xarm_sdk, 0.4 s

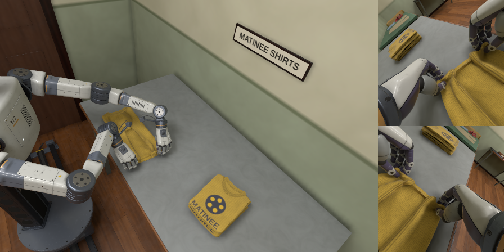R 543 -21 16, 11 9 -99, 61 -79 0, 5, tips 17 40 122, 21 60 124, 4 60 124, -13 57 122, -27 58 109. L 684 46 17, -14 -4 -99, -25 97 0, 3, tips 17 -41 122, 21 -59 125, 4 -59 125, -13 -55 121, -27 -56 109. Base. Camera 661 -752 1026, 15 69 -71, 99 -13 8
right.set_servo_cartesian([543.4, -20.6, 15.8, -180.0, -8.0, 37.9])
right.set_gripper_position(43)
right.move_thumb(17.1, 40.0, 121.9)
right.move_index(21.3, 59.5, 124.5)
right.move_middle(4.2, 60.3, 124.3)
right.move_ring(-12.6, 56.8, 121.9)
right.move_little(-27.5, 58.2, 109.4)
left.set_servo_cartesian([684.3, 46.4, 17.4, -179.8, -8.1, -165.8])
left.set_gripper_position(26)
left.move_thumb(16.8, -41.0, 122.4)
left.move_index(20.7, -58.7, 125.0)
left.move_middle(4.2, -59.1, 125.2)
left.move_ring(-12.8, -54.6, 121.4)
left.move_little(-27.5, -56.2, 109.3)
base.move(0.0, 0.0, 0.0)

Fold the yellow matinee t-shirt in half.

right.set_servo_cartesian([541.2, -15.7, 39.7, -180.0, -7.9, 37.8])
right.set_gripper_position(0)
right.move_thumb(16.8, 46.0, 119.8)
right.move_index(20.8, 54.9, 123.4)
right.move_middle(4.3, 58.2, 123.5)
right.move_ring(-12.6, 56.4, 121.8)
right.move_little(-27.0, 58.9, 109.4)
left.set_servo_cartesian([682.2, 51.5, 41.2, -179.8, -8.1, -165.8])
left.set_gripper_position(0)
left.move_thumb(16.9, -50.1, 119.7)
left.move_index(20.7, -51.6, 122.9)
left.move_middle(4.1, -54.7, 123.4)
left.move_ring(-12.8, -52.5, 121.4)
left.move_little(-27.4, -55.9, 109.3)
base.move(0.0, 0.1, 0.0)
